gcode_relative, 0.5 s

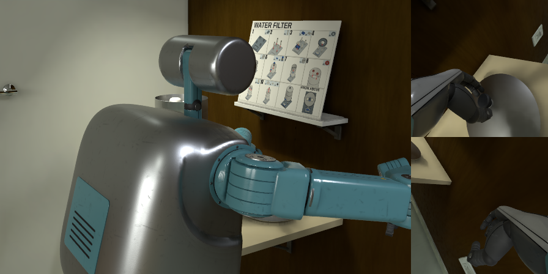R 686 -128 72, 0 0 -100, 93 36 0, 20, tips 16 23 106, 17 72 108, 6 43 74. L 615 295 56, 0 0 -100, -96 27 0, 41, tips 16 -19 124, 24 -75 126, 6 -75 125. Base. Camera -395 -864 618, 53 82 -23, 84 -54 1

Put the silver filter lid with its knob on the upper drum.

T1 G91 G1 X0.0 Y0.0 Z0.0 A0.0 B0.0 C0.0 S20.0
T2 G91 G1 X0.0 Y0.0 Z0.0 A0.0 B0.0 C0.0 S31.4
T2 M100 (thumb) 0.2 -4.9 0.0
T2 M100 (index) 0.0 5.7 0.0
T2 M100 (middle) 0.0 4.5 0.0
